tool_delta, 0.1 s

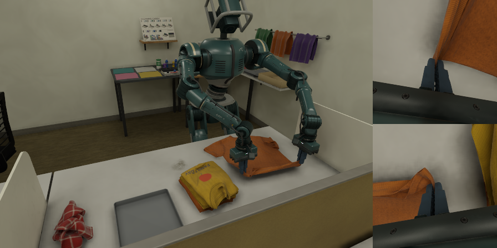R 252 651 802, 8 100 -2, -93 7 -35, 3. L 545 652 875, 0 100 0, -34 0 94, 4. Base. Camera 706, 0 46 89, 100 0 0

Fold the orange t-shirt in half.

R500501499500500500502 L500500500500500500496 B500500500
